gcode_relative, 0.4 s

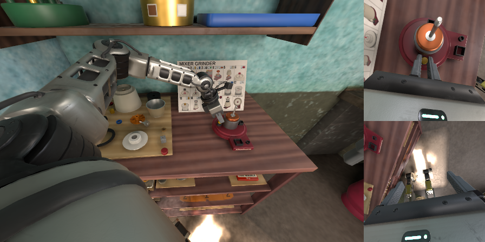R 376 -145 257, 0 0 -100, 0 -100 0, 110. L 545 206 69, 35 -36 -86, -72 -70 0, 15. Head 42 42. Camera 102 55 436, 56 50 -66, 66 -75 0

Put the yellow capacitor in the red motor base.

T1 G91 G1 X0.1 Y-0.1 Z0.0
T2 G91 G1 X-0.2 Y0.3 Z-0.5 A0.0 B0.0 C0.0 S0.0
